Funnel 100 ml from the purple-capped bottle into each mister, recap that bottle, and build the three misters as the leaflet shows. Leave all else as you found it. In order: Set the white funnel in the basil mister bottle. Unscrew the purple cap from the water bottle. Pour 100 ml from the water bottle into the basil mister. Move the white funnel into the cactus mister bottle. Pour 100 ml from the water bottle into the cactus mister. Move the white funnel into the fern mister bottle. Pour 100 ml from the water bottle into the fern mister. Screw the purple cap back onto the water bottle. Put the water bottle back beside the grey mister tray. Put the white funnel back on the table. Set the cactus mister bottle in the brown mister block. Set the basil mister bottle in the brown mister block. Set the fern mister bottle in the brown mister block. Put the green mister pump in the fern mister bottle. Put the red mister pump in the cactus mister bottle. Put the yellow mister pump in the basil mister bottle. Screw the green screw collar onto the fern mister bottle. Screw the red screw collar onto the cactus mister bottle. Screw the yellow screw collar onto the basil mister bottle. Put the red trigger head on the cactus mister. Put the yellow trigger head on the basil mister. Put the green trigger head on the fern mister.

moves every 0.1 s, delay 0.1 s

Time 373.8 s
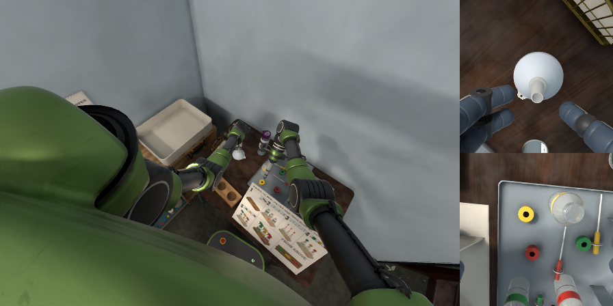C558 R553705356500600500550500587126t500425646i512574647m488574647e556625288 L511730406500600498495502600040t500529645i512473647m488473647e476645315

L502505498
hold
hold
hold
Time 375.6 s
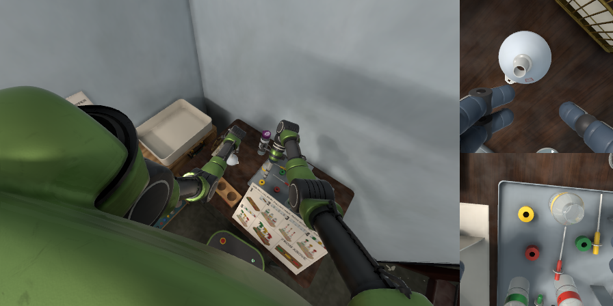C558 R553705356500600500550500587126t500425646i512574647m488574647e557625288 L504729399500600500499500600040t500529645i512473647m488473647e470651303

L491510491
L496509495
hold
hold
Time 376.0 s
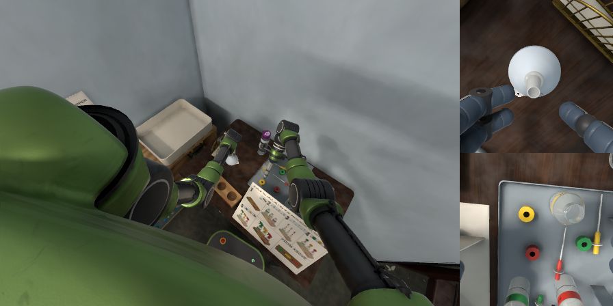C558 R553705356500600500550500587126t500425646i512574647m488574647e557625289 L501731396500600500499500600040t500529645i512473647m488473647e469652301

hold
hold
hold
L500505499
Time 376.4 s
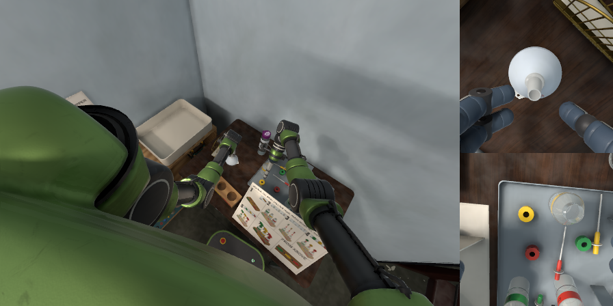C558 R553705356500600500550500587126t500425646i512574647m488574647e557625289 L501732396500600500499500600040t500529645i512473647m488473647e469652301

L500513500
L500524499500499500500
L500530499
L500528498
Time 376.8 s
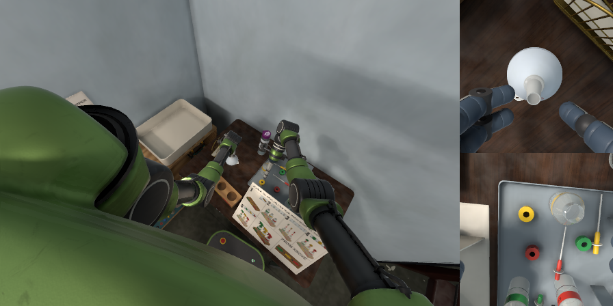C558 R553705356500600500550500587126t500425646i512574647m488574647e557625289 L501737396500600500498500600040t500529645i512473647m488473647e470651303

L501520499
L500511498
hold
hold
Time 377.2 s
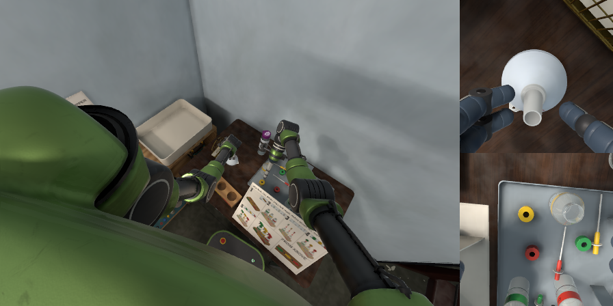C558 R553705356500600500550500587126t500425646i512574647m488574647e557625288 L501743396500600500498500600040t500529645i512473647m488473647e471650306

Lt500496500i500504500m500504500
Li500505500m500505500
Lt500496500i500505500m500505500
Lt500496500i500505500m500505500
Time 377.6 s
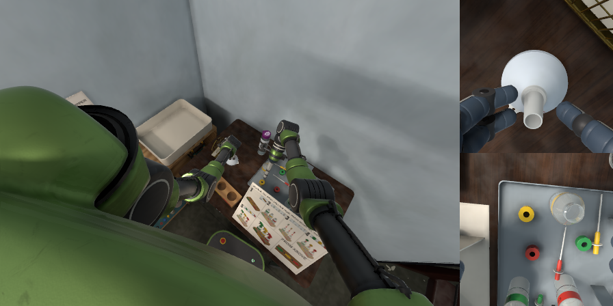C558 R553705356500600500550500587126t500425646i512574647m488574647e557625289 L501744396500600500498500600032t500526645i512477647m488477647e471650306

Lt500496500i500505500m500505500
Lt500496500i500505500m500505500
Lt500496500i500505500m500505500
Lt500496500i500505500m500505500
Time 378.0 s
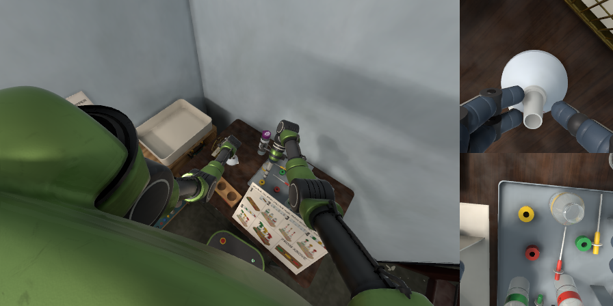C558 R553705356500600500550500587126t500425646i512574647m488574647e557625288 L501744396500600500498500600023t500522645i512481647m488481647e471650306

Lt500496500i500505500m500505500
Lt500496500i500505500m500505500
Lt500496500i500505500m500505500
Lt500496500i500505500m500505500
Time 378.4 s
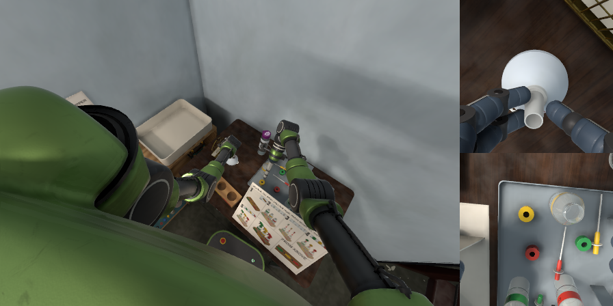C558 R553705356500600500550500587126t500425646i512574647m488574647e557625288 L501744396500600500498500600012t500516645i512488647m488488647e471650306

Lt500496500i500505500m500505500
Lt500499500i500501500m500501500
Lt500495498i500504498m500504498
Lt500491495i500507496m500507496
L500497499t500488494i500510495m500510495
L500490499i500509496
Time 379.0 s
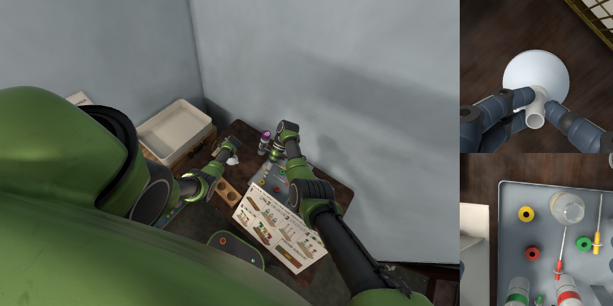C558 R553705356500600500550500587126t500425646i512574647m488574647e557625289 L501744396500600500498500600007t500514644i512490646m488490646e471650306

L500482499t500489496
L500475499
L500474498
L500480498
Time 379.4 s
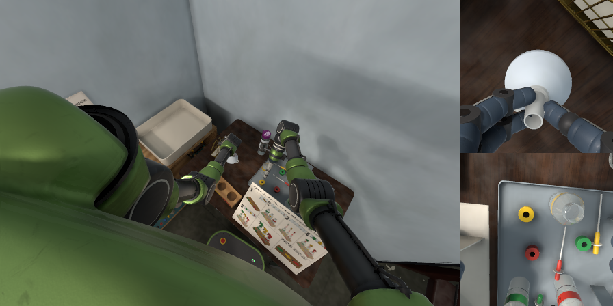C558 R553705356500600500550500587126t500425646i512574647m488574647e557625288 L501738396500600500498500600006t500513644i512491646m488490646e470651304

hold
hold
hold
hold
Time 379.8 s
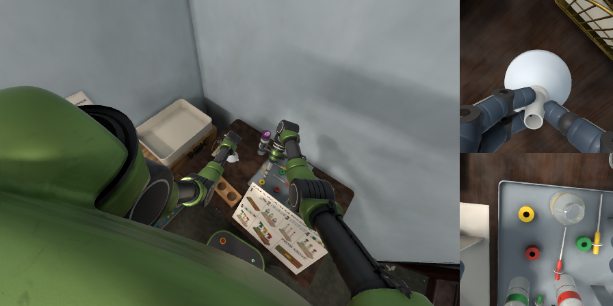C558 R553705356500600500550500587126t500425646i512574647m488574647e557625289 L501735396500600500498500600006t500513644i512491646m488490646e469652302

R503503496500507502500t500504500i500496500m500496500
R506508494500515504500t500512500i500488500m500488500
R511515491500528507500
R514520488498539510500t500505500i500499500m500499500
R515520485496547513500t500508501i500495501m500495501
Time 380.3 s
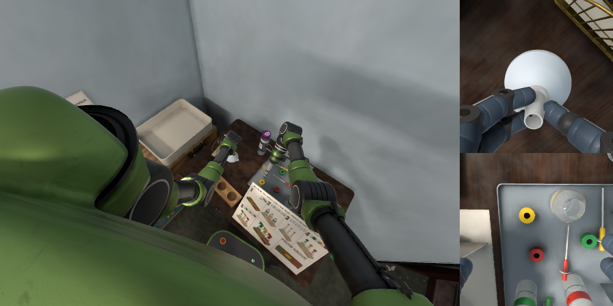C558 R554708355497600500560502580112t500435646i512563647m488563647e559626287 L501735396500600500498500600006t500513644i512491646m488490646e469652302

R514518483494551515500t500502500i500497500m500497500 L501497498
R512513482491552518500t500507501i500494501m500494501 L502491498499498498500
R511508481489551520500t500517501i500487501m500487501 L504484496497496495500
R510501481487550523500t500501500i500500499m500500499 L513474489491489487500
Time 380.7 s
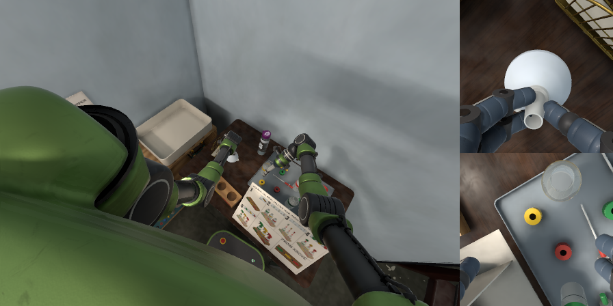C558 R559714350479598499593520531101t500441647i512559648m488559648e567636275 L501734396501600499497501600006t500513644i512491646m488490646e469652302

R510496482486548525500t500508500i500494500m500494500 L524467481484483479500
R510490483485546527500t500490498i500506498m500506498 L537463472477478471500
R511485483484544530500 L547462465472477466500
R512478484484542533500i500505499m500505499 L553461460468478463500
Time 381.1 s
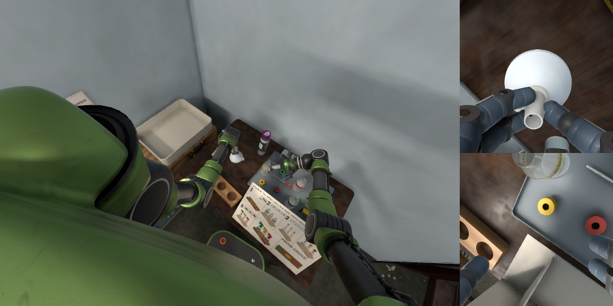C558 R561714346457590501589542484090t500448647i512555648m488555648e571642266 L507726391520597488484515597006t500513644i512491646m488490646e468652301

R513473485484540536500 L557458457466479462500
R515468486484538538500 L557453454464482462500
R517464487485536540500t500499500 L557449452462485462500
R521459487487533543500 L553445451460488463500
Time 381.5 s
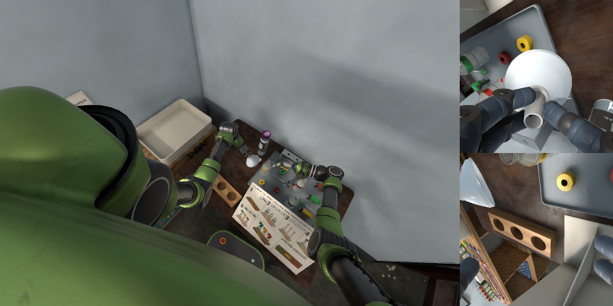C558 R564706342430570512552562441103t500440645i512560647m488560647e573648254 L526713378560573468476555580006t500513644i512491646m488490646e467653301

R525456486489531545500 L550442450458492464500
R530453484491528547500 L546439449459495466500
R533452483493525547500 L543440450461498470500
R531458484496520541500 L535448458470500477500
